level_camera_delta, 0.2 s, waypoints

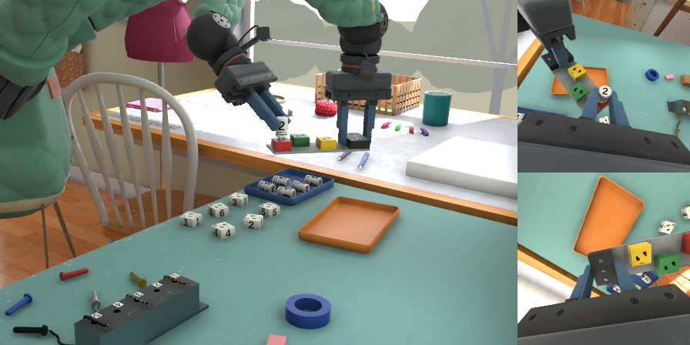R 184 295 1148, 0 100 0, -97 0 -23, 37. L 41 259 1107, 61 64 -46, -60 0 -80, 19. Camera 1193, 1 30 95, 100 -2 0

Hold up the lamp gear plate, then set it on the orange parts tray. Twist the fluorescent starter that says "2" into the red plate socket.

R500500500500500500463 L500503500500500500481
